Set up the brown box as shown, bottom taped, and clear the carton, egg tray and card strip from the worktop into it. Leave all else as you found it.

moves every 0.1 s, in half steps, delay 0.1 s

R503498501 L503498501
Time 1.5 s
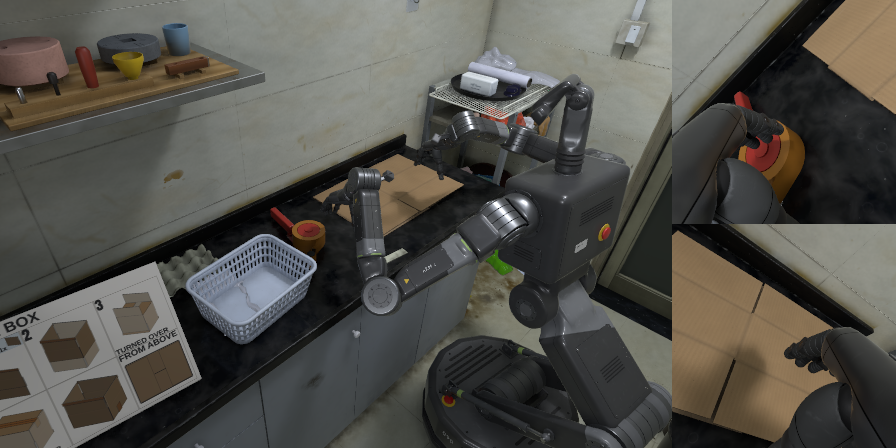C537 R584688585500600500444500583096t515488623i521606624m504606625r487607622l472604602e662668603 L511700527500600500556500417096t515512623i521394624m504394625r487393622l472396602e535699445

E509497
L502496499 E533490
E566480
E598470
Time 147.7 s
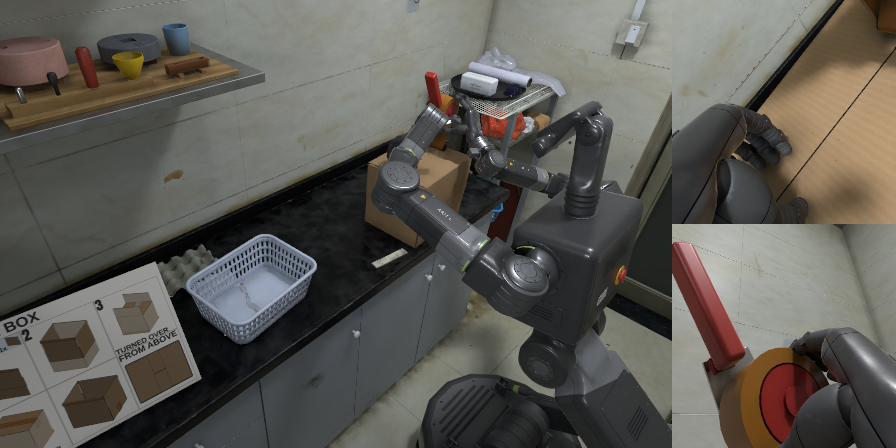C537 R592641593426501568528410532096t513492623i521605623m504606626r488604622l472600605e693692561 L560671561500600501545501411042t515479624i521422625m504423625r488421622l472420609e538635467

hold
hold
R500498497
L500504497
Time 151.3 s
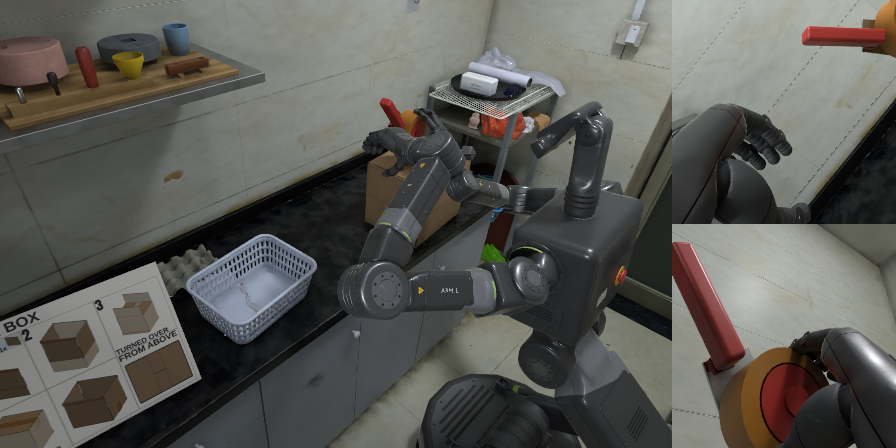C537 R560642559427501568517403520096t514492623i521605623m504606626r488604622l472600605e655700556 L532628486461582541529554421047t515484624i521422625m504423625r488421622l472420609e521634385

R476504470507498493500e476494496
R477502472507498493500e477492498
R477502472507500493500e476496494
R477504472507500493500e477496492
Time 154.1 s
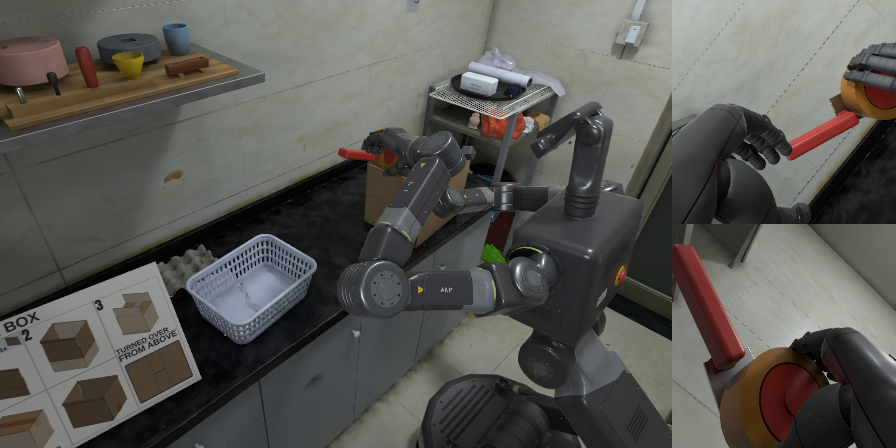C537 R540649537427501568486402486096t515492623i521606623m504606626r487604622l472600605e641694553 L532628486461582541529554421047t515484624i521422625m504423625r488421622l472420609e520634386

R491514489510500490500
R493514487510500490500
R491514486510500490500
R490512488510500490500
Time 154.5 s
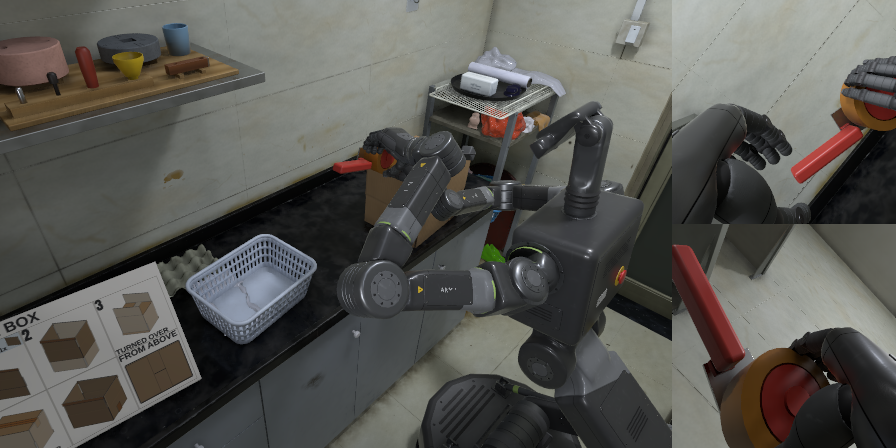C537 R538652535427501568477406476096t514492623i521606623m504606626r487604622l472600605e641693554 L532628486461582541529554421047t515484624i521422625m504423625r488421622l472420609e520634386

R490512488508500491500
R491512486508500491500e493490502
R493514487510500490500 L504496501
R494516489511500488500 L507494504
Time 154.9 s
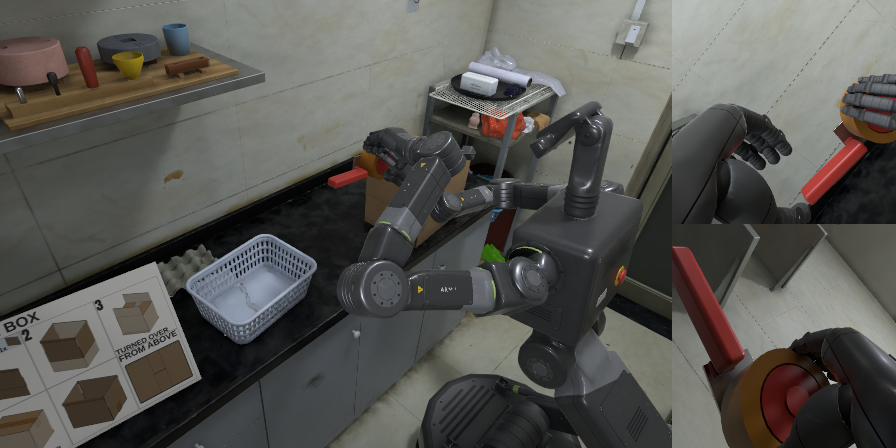C537 R535655532427501568469411468096t514492623i521605623m504606626r487604622l472600605e640690555 L532628486461582541529554421047t515484624i521422625m504423625r488421622l472420609e520634386

R495518490512500487500 L509492508
R497520492515500487500 L509490511
R496522493515500487500 L509490511
R496522493512500487500 L509490511
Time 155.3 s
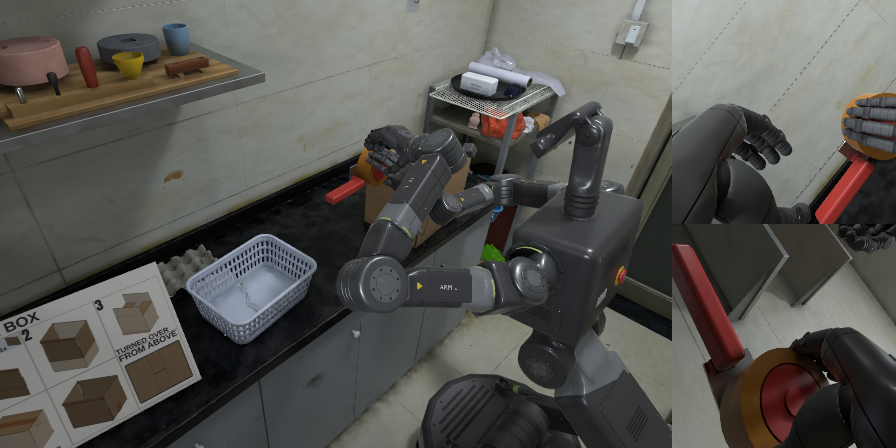C537 R533660530427501569459420457096t515492623i521606623m504606626r487604622l472600605e641688556 L533626488461582541529554421047t515484624i521422625m504423625r488421622l472420609e520632389

R497522492514500485500e499486507 L507490510
R495522490515500487500e497484506 L510490510
R495522490515500487500 L510490510
R495520490514500485500 L509490511
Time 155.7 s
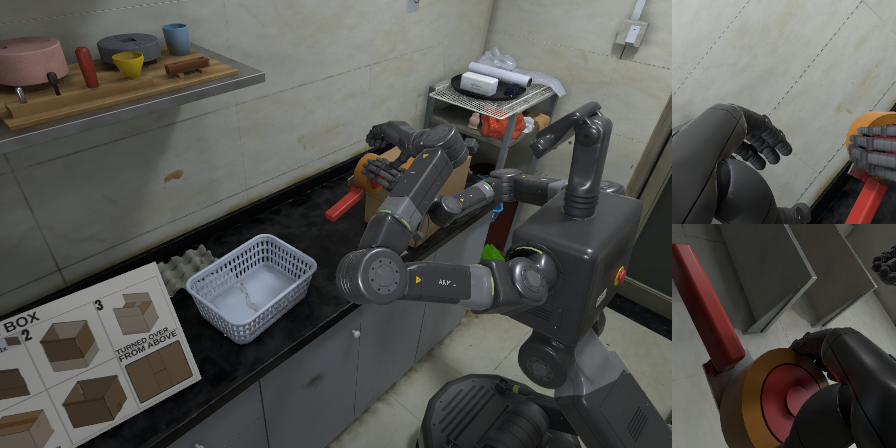C537 R531666528427501569449432447096t515492623i521606623m504606626r487604622l472600605e641685558 L534625490461582541529554421047t515484624i521422625m504423625r488421622l472420609e520630391

R497520492512500487500 L510492512
R497518494512500490500 L512492517
R498518496512500490500 L515492528497500500500
R498508496510500493500i498477504m501479500r502492502 L524494547494502497500e503470549
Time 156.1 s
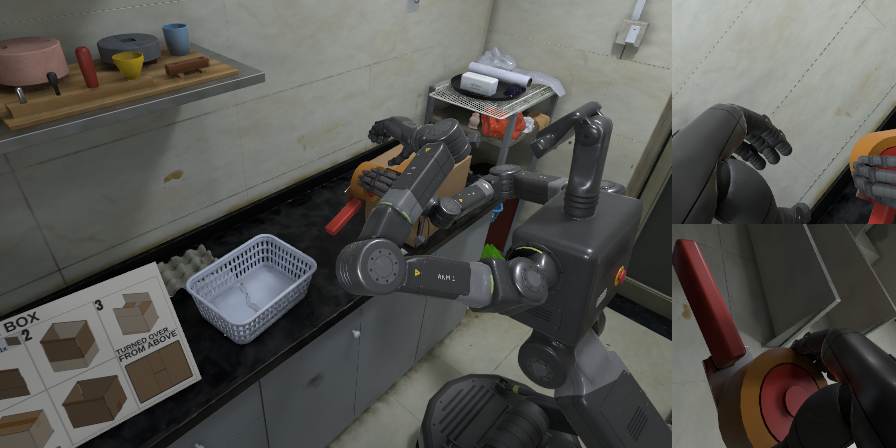C537 R530671526427501569442444440096t521492623i520605623m504605626r487602623l472600605e641683559 L536623494461582541529554421047t515484624i521422625m504423625r488421622l472420609e520627396

R500502497506500497500 L533496567491504495500e505464568
Rt494534501i499477504r502493501 L539500584490504493500e508464587
R504496498500500500500 L544502593488504492500e514466601
Rt492534501i500477504r502493501 L544502599487504490500e522468603
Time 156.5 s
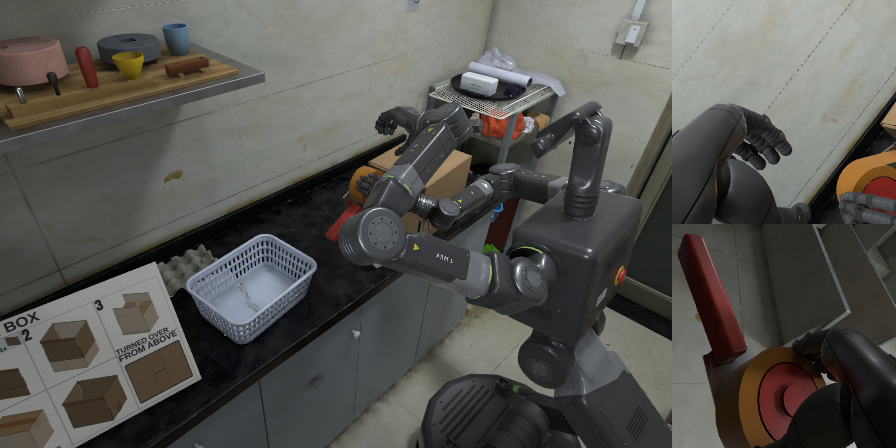C537 R529673526427501569441448438096t522491623i520606623m503605626r487602623l472600605e640682559 L541623506465586537529548417047t515484624i521422625m504423625r488421622l472420609e521621409

L546502600488504492500e529472601
L545504598488504492500e534480601
Rt491535501m502479500 L545506598488504492500e540486601
L544514596488500489500e544492596
